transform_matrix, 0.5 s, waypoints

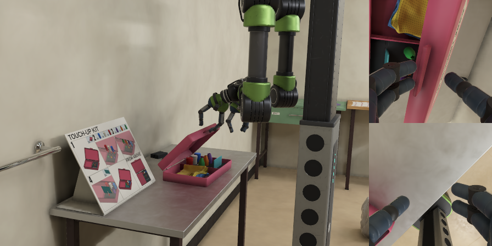R 336 -421 1003, -1 -1 -100, -64 -77 1, 50, tips 0 -34 145, 12 33 147, -12 33 146. L 367 -66 1073, 44 0 -90, 89 15 44, 34, tips 0 26 145, 12 -25 147, -12 -26 146. Base. Camera -325 1736 1418, 40 -90 -17, -91 -41 2
right matrix: 0.765 -0.644 -0.005 0.336 -0.644 -0.765 -0.008 -0.421 0.001 0.009 -1.000 1.003; gripper: 0.050; thumb: 0.000 -0.034 0.145; index: 0.012 0.033 0.147; middle: -0.012 0.033 0.146
left matrix: -0.138 0.886 0.443 0.367 0.988 0.153 0.002 -0.066 -0.067 0.438 -0.896 1.073; gripper: 0.034; thumb: 0.000 0.026 0.145; index: 0.012 -0.025 0.147; middle: -0.012 -0.026 0.146
base: 0.000 0.000 0.000

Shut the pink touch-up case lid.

right matrix: 0.765 -0.644 -0.005 0.336 -0.644 -0.765 -0.007 -0.421 0.001 0.009 -1.000 1.003; index: 0.012 0.033 0.146
left matrix: -0.135 0.855 0.501 0.342 0.989 0.148 0.013 -0.066 -0.063 0.497 -0.865 1.023; gripper: 0.066; thumb: 0.000 0.042 0.145; index: 0.012 -0.041 0.147; middle: -0.012 -0.042 0.147
